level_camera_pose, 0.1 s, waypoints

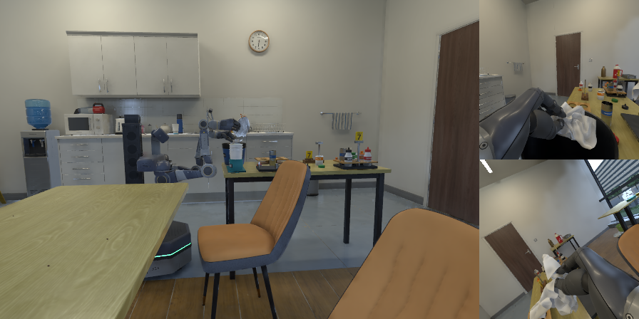R -10 2 1858, 70 21 68, 71 -24 -66, 0, tips 15 40 125, 20 52 126, 4 50 126, -13 47 122, -27 49 110. L -48 122 2090, 72 64 -27, -64 48 -60, 0, tips 12 -43 123, 22 -55 127, 3 -61 126, -14 -60 125, -32 -61 112. Base. Camera 1022, 0 13 99, 100 1 0
R498500714570521568571476434000t500500500i500500500m500500500r500500500l500500500 L488530773572564473436548440000t500500500i500500500m500500500r500500500l500500500 B500500500

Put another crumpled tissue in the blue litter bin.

R498500714570522568571475434000t504532485i500481492m501492496 L488531773572564473436548440088t504551501i499457499m500462500r501463499l502465495
